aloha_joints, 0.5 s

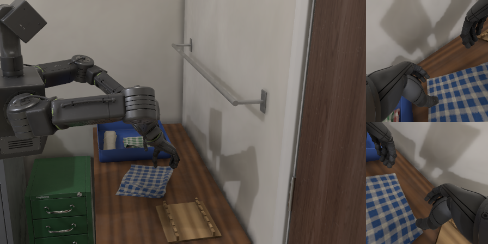R joints 103 31 -124 109 54 -52 100, 525 -72 107, -8 13 -99, 100 -1 -8, 46, tips 12 10 104, 18 69 105, 3 69 105, -10 69 102, -23 71 92. L joints 92 37 -110 105 55 -52 77, 543 79 108, -9 -13 -99, -99 15 7, 46, tips 13 -10 105, 18 -69 105, 3 -69 105, -11 -69 102, -23 -71 92. Torso joints 701. Base. Camera -5 -1434 781, 38 86 -33, 92 -40 2
[1.606, 0.652, -1.912, 1.834, 0.962, -0.904, 1.352, 0.57, 0.013, -0.010, 0.105, 0.018, -0.069, 0.105, 0.003, -0.069, 0.105, -0.011, -0.069, 0.102, -0.023, -0.071, 0.092, 1.804, 0.534, -2.161, 1.909, 0.936, -0.911, 1.745, 0.57, 0.012, 0.010, 0.104, 0.018, 0.069, 0.105, 0.003, 0.069, 0.105, -0.010, 0.069, 0.102, -0.023, 0.071, 0.092, 0.701, 0.000, 0.000, 0.000]

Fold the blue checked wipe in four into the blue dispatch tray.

[1.670, 0.724, -1.890, 2.106, 0.907, -1.194, 1.711, 0.62, 0.013, -0.008, 0.105, 0.018, -0.070, 0.105, 0.003, -0.070, 0.105, -0.011, -0.071, 0.102, -0.023, -0.072, 0.092, 1.896, 0.543, -2.171, 1.885, 1.162, -0.712, 1.308, 0.62, 0.012, 0.008, 0.104, 0.018, 0.071, 0.105, 0.003, 0.070, 0.105, -0.010, 0.071, 0.102, -0.023, 0.072, 0.092, 0.700, 0.000, 0.000, 0.000]
